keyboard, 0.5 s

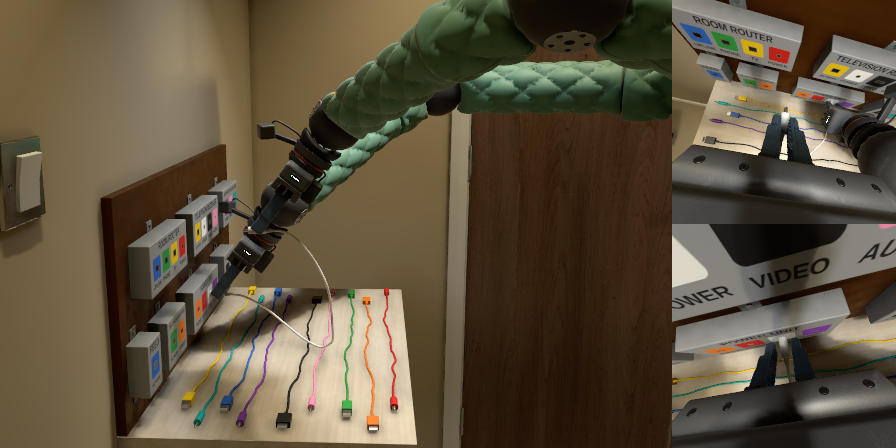R -221 400 1343, -60 80 4, 6 0 100, 21. L -125 244 1187, -60 80 3, 6 0 100, 10. Base. Camera 1300, 0 20 98, 100 0 0

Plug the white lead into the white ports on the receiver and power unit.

R> d61 r49 s3 L> x10
